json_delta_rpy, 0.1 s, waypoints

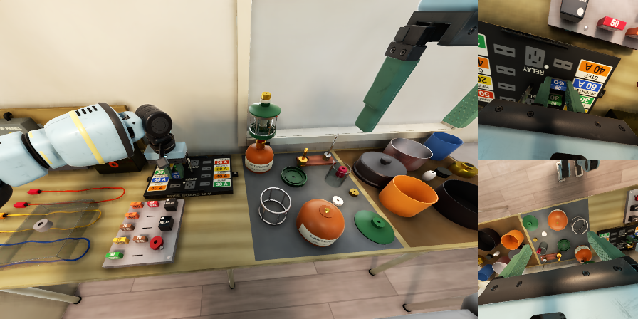R 365 -231 363, 0 0 -100, 0 100 0, 110. L 599 181 39, 0 -1 -100, 0 100 -1, 28. Base. Camera 210 -7 456, 73 -6 -68, -8 -100 0

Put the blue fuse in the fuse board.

{"right": {"position": {"x": 0.1, "y": 0.1, "z": -0.4}}, "left": {"position": {"x": 0.1, "y": 1.0, "z": 1.0}, "rotation": {"roll": 0.5, "pitch": 0.0, "yaw": 0.3}, "grip": 0.00}}
